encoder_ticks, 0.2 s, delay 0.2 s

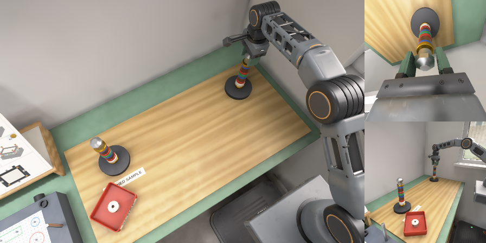R joints 12 51 52 0 77 89, 647 -129 1026, 0 0 -100, 98 -20 0, 46. Torso joints 524. Base. Camera 264 374 1717, 37 -20 -91, -50 -86 -1
2188,2629,2644,2045,2921,3066,46,524,0,0,2048

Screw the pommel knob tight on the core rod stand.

2189,2626,2648,2047,2917,2472,46,524,0,0,2048
